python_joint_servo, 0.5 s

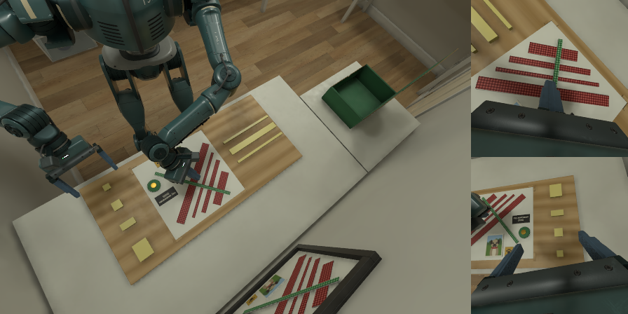R joints 78 70 -79 122 -114 61 35, 489 -244 156, 55 22 -81, 37 -93 0, 110. L joints 77 0 -90 66 -132 100 116, 560 35 62, 34 43 -83, 77 -63 -1, 0. Torso joints 364. Base. Camera 753 -11 802, -27 26 -93, 39 91 15
right.servo_j([1.362, 1.219, -1.385, 2.131, -1.982, 1.058, 0.607])
right.gripper.move(0.110)
left.servo_j([1.338, 0.007, -1.569, 1.160, -2.302, 1.753, 2.021])
left.gripper.move(0.000)
torso.move(0.364)
base.move(0.000, 0.000, 0.000)

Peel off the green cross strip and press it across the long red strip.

left.servo_j([1.422, 0.476, -1.549, 1.849, -2.275, 1.783, 1.897])
left.gripper.move(0.058)
